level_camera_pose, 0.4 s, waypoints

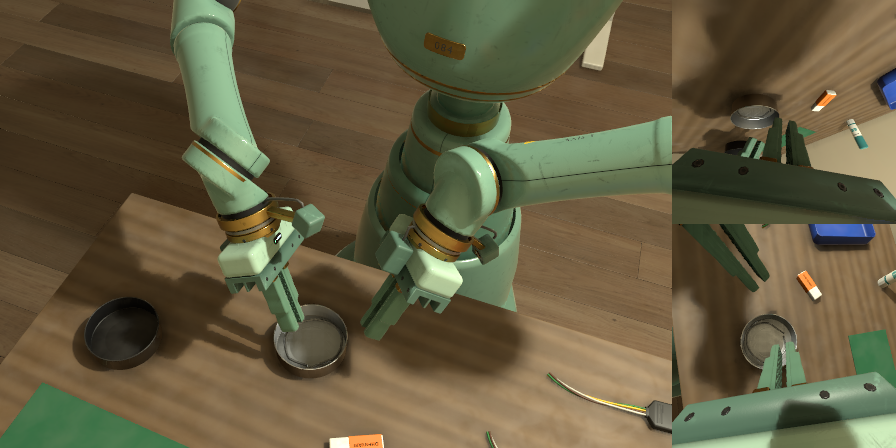R -52 689 411, 31 85 -43, -33 -33 -88, 7. L 47 676 395, -49 79 -36, 21 -30 -93, 7. Camera 1560, 0 78 63, 100 0 0
R487672353531585457467467412007 L512669349451579464521470407007

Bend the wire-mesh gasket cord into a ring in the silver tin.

R496660357513598483471487405009 L536657347451579464521470407009
